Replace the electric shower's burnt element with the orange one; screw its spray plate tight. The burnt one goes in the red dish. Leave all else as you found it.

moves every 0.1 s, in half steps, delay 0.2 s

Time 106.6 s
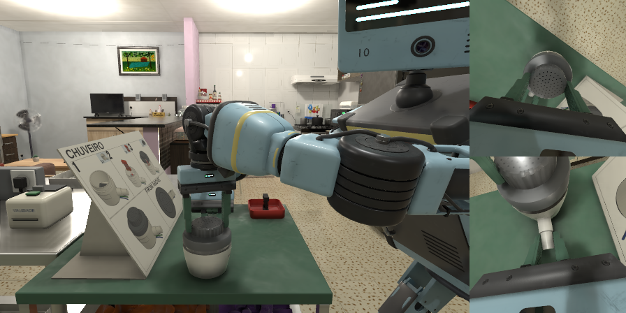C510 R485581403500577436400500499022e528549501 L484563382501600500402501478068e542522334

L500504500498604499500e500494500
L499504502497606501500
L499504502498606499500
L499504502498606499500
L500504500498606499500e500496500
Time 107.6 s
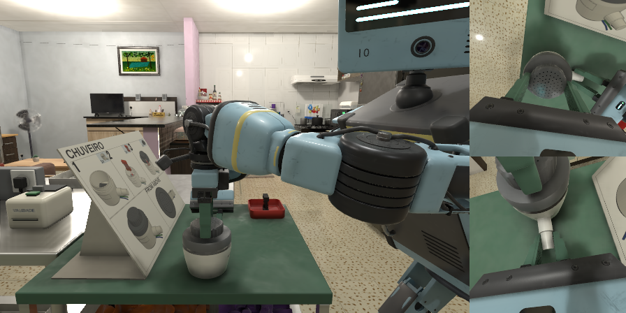C510 R485581403500577436400500500022e528550501 L484564382500600501507499600067e542521333

L502504501497606501500
L500504500496606500500
L499504502496606500500
L499504502497606501500e499494502
L499504502499606502500
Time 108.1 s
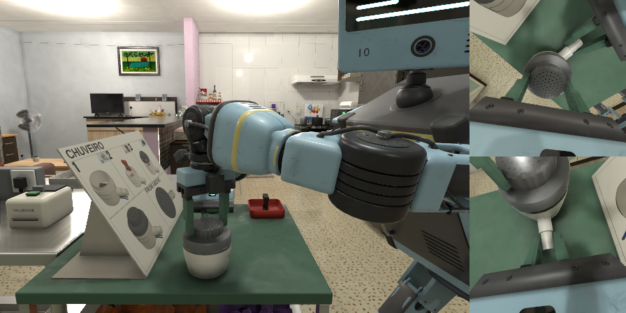C510 R485581403500577436400500499022e528549501 L484564382500600501588499547068e542521334

L501504503499606502500
L501504503499606502500
L501504503500606500500e502498497
L501504503498606499500
L502504501498606499500
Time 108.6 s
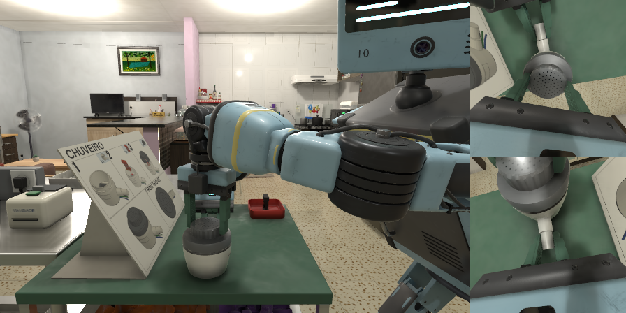C510 R485581403500577436400500499022e528549501 L484564382500600500581500442067e542520333

L502504501498606499500
L502504501498604499500e501498498
L500504500498594499500
L500504500498582499500
L500504500498560499500
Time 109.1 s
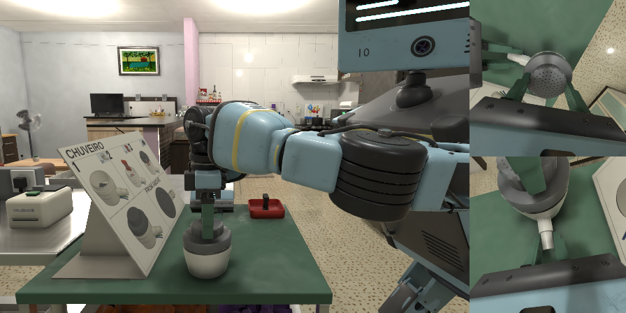C510 R485581403501577436400500499022e528549501 L484564382500600501505501400067e542520333

L502504501498538499516
L502504501497520501500
R500500500 L500502500497506501500
hold
L500498500500494500500
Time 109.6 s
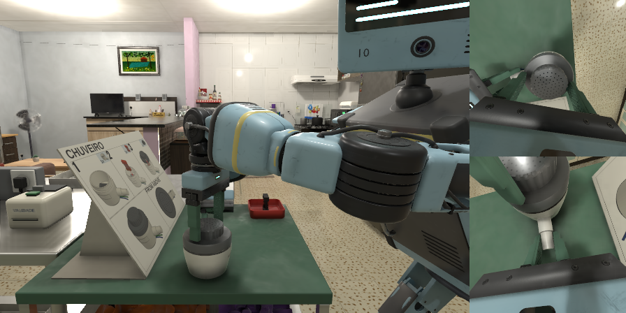C510 R485580403501577436400500499022e528549501 L484565382500600501456500410083e542520333

L500498500500472500500
L500500500500444500500e499494502
L500500500502416501500
L500498500502394501500
L500498500502386501500
